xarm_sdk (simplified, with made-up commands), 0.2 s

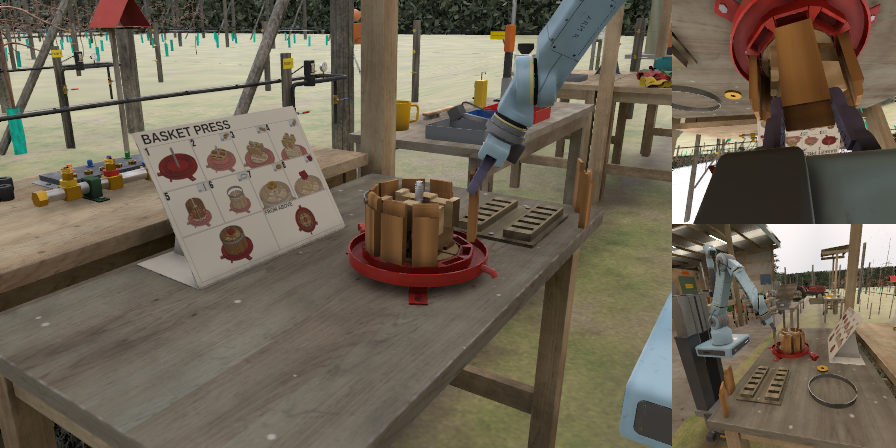R 512 -86 977, 41 13 -90, -31 95 0, 43. Base. Camera 93 908 1256, 56 -76 -32, -81 -59 -1
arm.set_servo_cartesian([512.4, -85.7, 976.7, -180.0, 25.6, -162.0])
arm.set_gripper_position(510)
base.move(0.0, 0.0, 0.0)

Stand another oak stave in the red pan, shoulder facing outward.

arm.set_servo_cartesian([512.4, -85.7, 962.7, -180.0, 25.7, -162.1])
arm.set_gripper_position(400)
base.move(0.0, 0.1, 0.0)
